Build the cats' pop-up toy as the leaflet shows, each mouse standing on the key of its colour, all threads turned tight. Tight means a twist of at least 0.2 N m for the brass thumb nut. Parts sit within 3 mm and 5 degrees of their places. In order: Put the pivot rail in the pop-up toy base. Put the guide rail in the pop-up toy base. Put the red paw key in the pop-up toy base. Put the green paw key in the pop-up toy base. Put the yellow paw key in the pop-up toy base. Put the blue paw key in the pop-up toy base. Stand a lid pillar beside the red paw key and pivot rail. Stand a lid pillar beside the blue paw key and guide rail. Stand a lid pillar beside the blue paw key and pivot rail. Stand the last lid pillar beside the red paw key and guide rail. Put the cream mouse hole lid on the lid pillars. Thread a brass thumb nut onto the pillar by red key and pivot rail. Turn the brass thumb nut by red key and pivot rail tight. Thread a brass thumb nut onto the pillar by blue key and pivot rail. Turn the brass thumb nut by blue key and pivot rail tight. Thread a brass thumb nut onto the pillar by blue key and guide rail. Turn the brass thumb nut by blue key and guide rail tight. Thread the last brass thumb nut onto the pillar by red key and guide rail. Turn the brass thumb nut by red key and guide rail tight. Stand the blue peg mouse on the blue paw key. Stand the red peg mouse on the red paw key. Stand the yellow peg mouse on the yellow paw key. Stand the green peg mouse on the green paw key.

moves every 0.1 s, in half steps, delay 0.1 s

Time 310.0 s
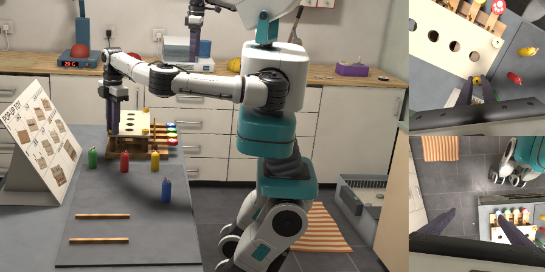C520 R492593745500600500490500401128e559544772 L425644648500600500563500423023e472579590

hold
hold
hold
hold
L500500500500514500500
L500500500500526500500
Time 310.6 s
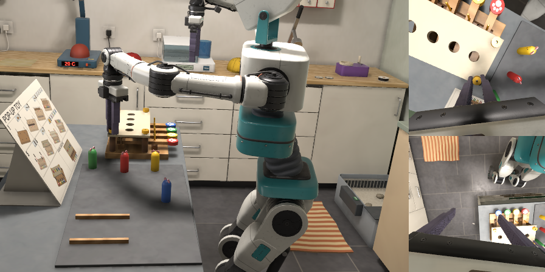C520 R492593745500600500490500401128e559544772 L425644648500600500563500423023e472579590

L500500500500522500500
hold
hold
L500500500500518500500
L500500500500532500500
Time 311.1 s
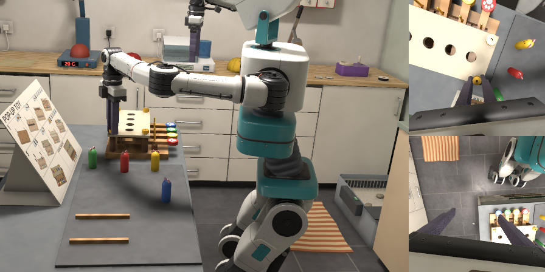C520 R492593745500600500490500401128e559544772 L425644648500600500554500416023e472579590

L500500500500524500500
hold
hold
L500500500500502500518
hold
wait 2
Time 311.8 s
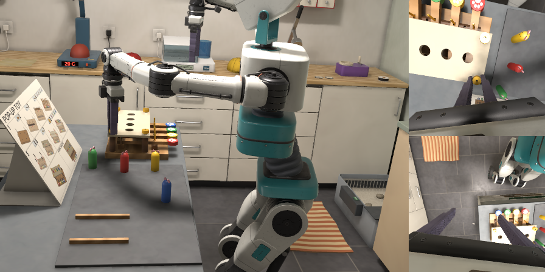C520 R492593745500600500490500401128e559544772 L425644648500600500541500409024e472579589

hold
hold
L500498500
L500486500
L502472497
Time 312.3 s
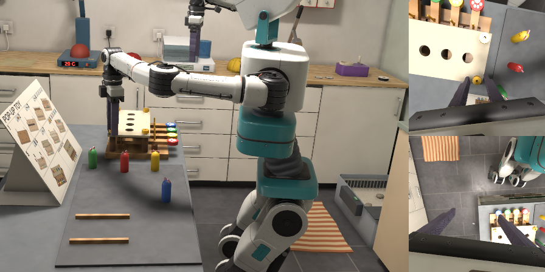C520 R492593745500600500490500401128e559544772 L425643648500600500540500408042e472579590

L511462486
L522458469
L534470446
L550490425501502498500
L561502411
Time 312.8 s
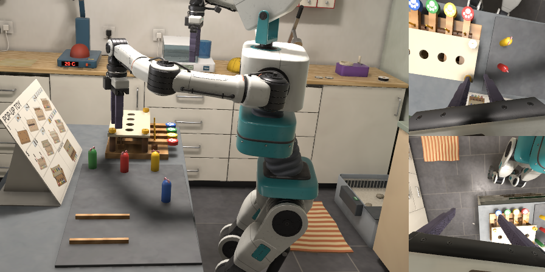C520 R492593745500600500490500401128e559544772 L431634639499600500540500408042e472575579

L566508402500502497500
L567510400
L567512400500502497500
L568512399
L570510400497502498500
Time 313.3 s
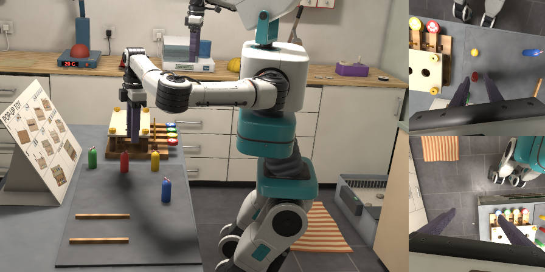C520 R492593745500600500490500401128e559544772 L449637612499600501538501408042e481577548

L569510401
L567512400500502497500
L568512399
L567510400500502497500
L562508409
